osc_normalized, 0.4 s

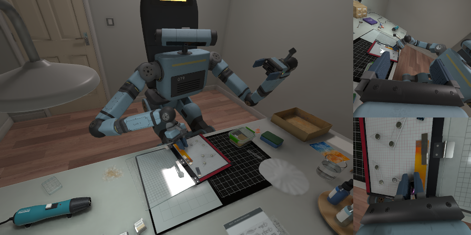R 520 -316 36, 49 20 -85, 14 -98 -15, 12. L 555 125 349, -19 -98 -7, -93 16 34, 94. Camera 986 -672 595, -69 46 -56, 55 84 2

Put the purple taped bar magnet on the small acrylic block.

[-0.034, -0.195, 0.247, -0.007, 0.008, -0.101, 0.80, 0.000, 0.000, 0.000, 0.000, 0.000, 0.000, -1.00]
